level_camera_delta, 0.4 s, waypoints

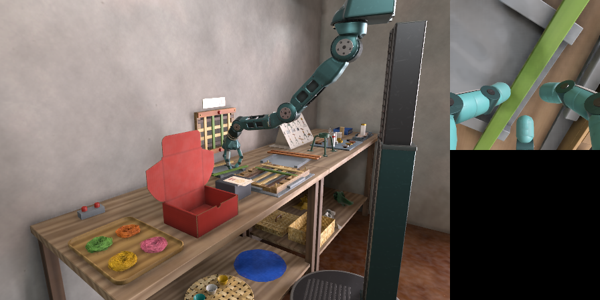R 24 440 1494, 0 100 0, 62 0 -78, 34, tips 0 -26 153, 22 13 152, -21 12 152. Base. Camera 492, -1 23 97, 100 3 0

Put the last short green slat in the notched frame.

R500521501500500500499i500500500m500500500 B500500500
